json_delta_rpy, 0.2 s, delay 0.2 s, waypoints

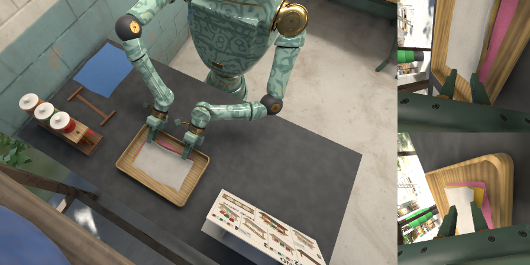R 602 -101 54, 72 -1 -69, -69 0 -72, 28. L 594 80 64, 73 0 -68, -68 0 -73, 28. Base. Camera 820 296 1035, -33 -21 -92, -49 87 -2

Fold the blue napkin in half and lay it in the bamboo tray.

{"right": {"position": {"x": -15.1, "y": 0.7, "z": 15.9}, "rotation": {"roll": 0.2, "pitch": -0.5, "yaw": 0.0}, "grip": 0.33}, "left": {"position": {"x": -13.6, "y": 0.4, "z": 17.9}, "rotation": {"roll": 0.4, "pitch": -0.3, "yaw": 0.0}, "grip": 0.33}, "base": {"forward": -0.3, "left": -0.2, "turn_left": 0.0}}
